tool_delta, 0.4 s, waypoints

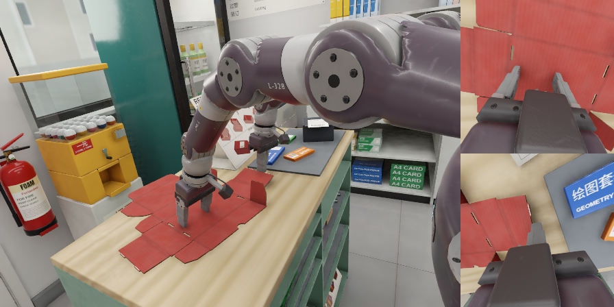R 51 400 846, -15 99 4, 70 8 71, 0. L -154 413 638, -24 94 22, 68 0 73, 69. Base. Camera 432, -5 37 93, 99 14 0

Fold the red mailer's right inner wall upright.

R504467469542507507500 L497501506501499500501 B500500500
